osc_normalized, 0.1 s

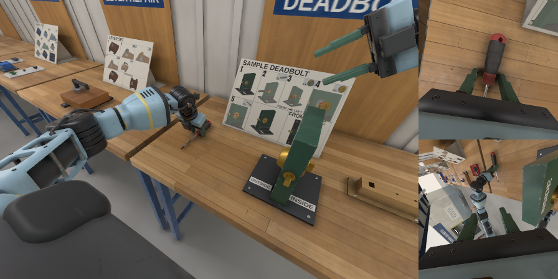R 615 30 370, -15 82 -56, -5 -57 -82, 50. L 663 397 18, 37 -1 -93, -4 -100 0, 46. Base. Camera 172 44 491, 65 39 -65, 52 -86 0

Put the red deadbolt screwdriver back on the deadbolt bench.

[0.000, 0.000, 0.000, 0.000, 0.000, 0.000, 0.09, -0.006, -0.004, 0.012, 0.000, 0.000, 0.000, 0.16, 0.000, 0.000, 0.000]
